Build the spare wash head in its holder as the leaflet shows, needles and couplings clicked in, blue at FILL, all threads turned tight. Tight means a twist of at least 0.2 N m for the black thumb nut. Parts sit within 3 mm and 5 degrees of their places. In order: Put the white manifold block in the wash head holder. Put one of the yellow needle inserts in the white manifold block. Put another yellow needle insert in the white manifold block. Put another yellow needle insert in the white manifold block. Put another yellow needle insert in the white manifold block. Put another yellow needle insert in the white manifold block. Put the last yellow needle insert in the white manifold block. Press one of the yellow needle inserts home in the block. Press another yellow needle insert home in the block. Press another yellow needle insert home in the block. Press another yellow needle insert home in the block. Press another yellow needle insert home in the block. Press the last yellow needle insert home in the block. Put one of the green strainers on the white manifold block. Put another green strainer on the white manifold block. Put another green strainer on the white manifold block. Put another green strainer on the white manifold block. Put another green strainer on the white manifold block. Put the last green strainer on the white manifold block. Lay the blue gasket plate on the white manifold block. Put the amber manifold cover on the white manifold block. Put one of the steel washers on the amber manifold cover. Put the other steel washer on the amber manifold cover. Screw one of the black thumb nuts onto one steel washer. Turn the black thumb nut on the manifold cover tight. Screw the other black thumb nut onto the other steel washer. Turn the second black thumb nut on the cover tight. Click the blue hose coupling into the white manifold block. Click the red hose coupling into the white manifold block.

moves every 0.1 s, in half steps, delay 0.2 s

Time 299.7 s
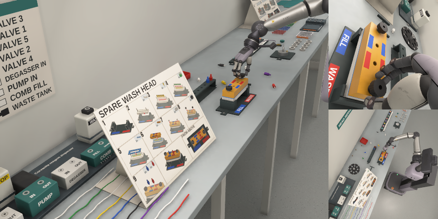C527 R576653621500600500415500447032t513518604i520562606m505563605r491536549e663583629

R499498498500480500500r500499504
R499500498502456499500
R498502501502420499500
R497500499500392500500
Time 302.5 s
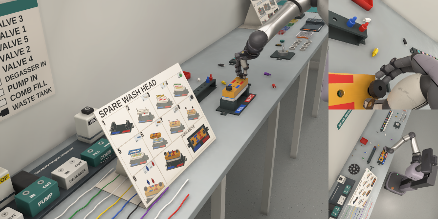C527 R575653621500600499457501590033t512517604i520563606m505563605r491534555e651576626

R501498497501378502500
R497496499501402504500
R497496499501436504500
hold
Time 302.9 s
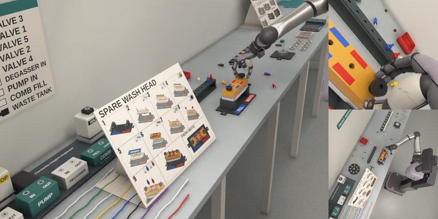C527 R576653621502600499407502537033t512517604i520563606m505563605r491534555e666581628

hold
hold
hold
hold
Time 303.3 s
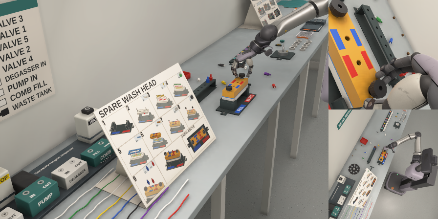C527 R576653621500600500401500517033t512517604i520563606m505563605r491534555e668582628

Rt500504500i500494499m500496500
hold
Rt500504500i500495500m500495500
Rt500503500i500496500m500495500
Rt500503500i500496500
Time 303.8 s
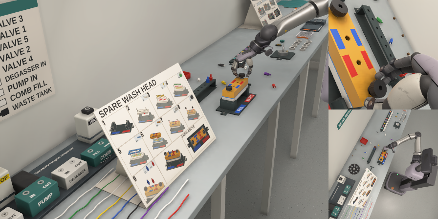C527 R576653621500600500401500517026t512520604i520558605m505559605r491534555e668582628

Rt500503500i499500500m500501500
Rt500503500i500501500
Ri499498499m500497499
Rt501507498i499494499m500493498r500500498
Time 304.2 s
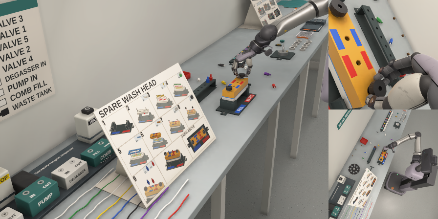C527 R575653621500600500401500517022t513522604i520557605m505558605r491534555e668582628

Rt501513496i499490498m500490497
R499500498500510500500t501514496r500500497
R499498498500530500500t501515495i499491497m500491497
R499498498500560500500r500500498
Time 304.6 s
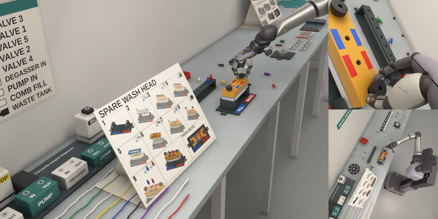C527 R575653621500600500401500517019t513524604i520555605m505556605r491534554e667582628

R499498498500592500500r500500498e454482497
R499498498500616500500t503514496m499491497r500500498
R497498499503630501500
R497498499503638501500r500500498
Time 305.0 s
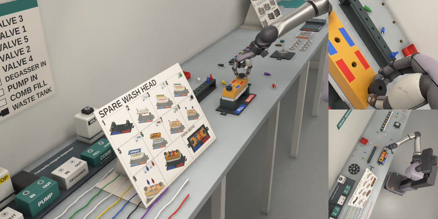C527 R575653621501600499413501550018t511525604i520555605m506556605r492534551e661579627

R497498499503640501500e376476469
R497498499503642501500
R497498499503642501500t502516495i499492498m500493498r500501498
R499498498503642501500
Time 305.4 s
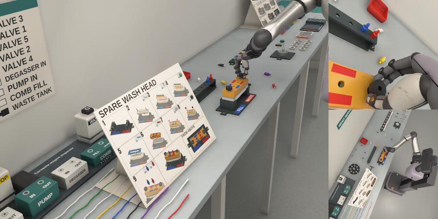C527 R575653621501600499472501596018t512524604i520554605m505554605r492534549e642574623

R499498498502640499500
R499498498502640499500
R499498498500640500500i499493498r500501499
R499498498500640500500
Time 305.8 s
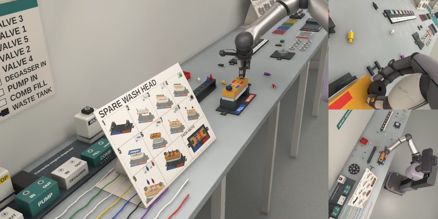C527 R575653621500600500549500587018t512523604i520554605m505555605r491535547e627576618

R499498498500640500500
R499500498500640500500
R500498500502640499500
R502498499500640500500
